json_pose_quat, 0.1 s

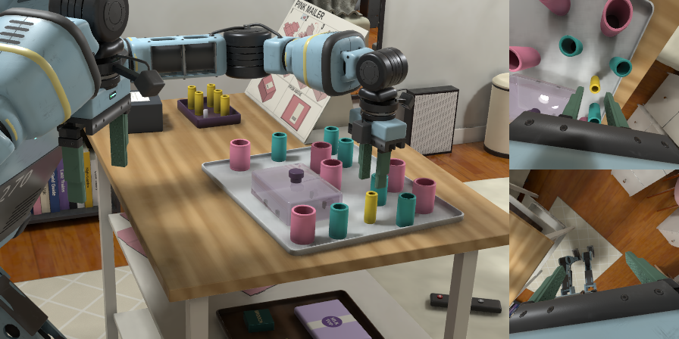R 360 -240 288, 0 0 -100, 0 -100 0, 110. L 638 315 97, 0 0 -100, 72 -70 -1, 38. Base. Camera 805 -1110 698, -25 89 -38, 96 28 2
{"right": {"position": [0.360, -0.240, 0.288], "rotation": [0.000, -1.000, 0.000, -0.001], "gripper": 0.110}, "left": {"position": [0.638, 0.315, 0.097], "rotation": [0.003, -0.921, -0.390, 0.002], "gripper": 0.038}, "base": [0.000, 0.000, 0.000]}

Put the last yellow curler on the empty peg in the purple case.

{"right": {"position": [0.360, -0.239, 0.288]}, "left": {"position": [0.639, 0.315, 0.092], "rotation": [0.001, -0.921, -0.390, -0.001]}}
